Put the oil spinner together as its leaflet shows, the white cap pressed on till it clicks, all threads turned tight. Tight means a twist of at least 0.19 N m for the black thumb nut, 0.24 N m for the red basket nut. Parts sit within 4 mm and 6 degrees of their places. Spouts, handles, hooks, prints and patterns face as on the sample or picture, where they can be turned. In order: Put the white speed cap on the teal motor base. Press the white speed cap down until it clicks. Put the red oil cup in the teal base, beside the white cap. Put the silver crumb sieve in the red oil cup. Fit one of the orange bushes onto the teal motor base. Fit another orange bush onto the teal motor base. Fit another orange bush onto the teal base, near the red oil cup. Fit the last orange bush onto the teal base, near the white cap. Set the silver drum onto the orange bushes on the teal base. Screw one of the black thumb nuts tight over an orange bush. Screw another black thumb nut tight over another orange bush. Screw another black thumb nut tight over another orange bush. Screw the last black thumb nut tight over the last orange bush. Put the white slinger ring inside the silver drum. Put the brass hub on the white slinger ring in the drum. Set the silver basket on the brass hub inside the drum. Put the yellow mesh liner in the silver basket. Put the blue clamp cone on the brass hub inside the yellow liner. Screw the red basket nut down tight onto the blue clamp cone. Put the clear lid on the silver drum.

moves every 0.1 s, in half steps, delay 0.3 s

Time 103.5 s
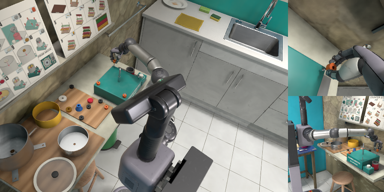C548 R489720516499600500425500566015t513525605i521550606m505553605r492535549e548676440

R499522496
R499532496
R499542496
R500548497
R499544499
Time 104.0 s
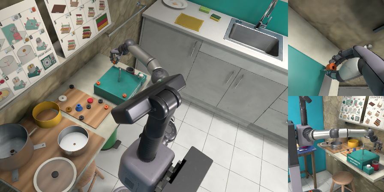C548 R488722516500600500425500566015t513525605i521550606m505553605r492535549e548676440

R500536497
R500522497
hold
R500502497500502500500
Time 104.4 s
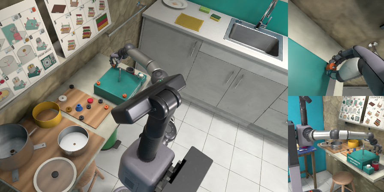C548 R488730516500600500425500566015t513525605i521550606m505553605r492535549e549679440

hold
hold
hold
Rt501504499i499497499m500498499
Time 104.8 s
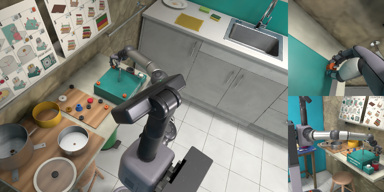C548 R488732516500600500425500566015t513525605i521550606m505553605r492535549e549680441

R500496497t500501500i500500501m500499500
Rt500498500i500502500m500502500
R499492496t500497500i500503500m500503500
R493484485500498500500t500496500i500504499m500504500
R482472469500496500500t500493500i500511499m500508500r500499502
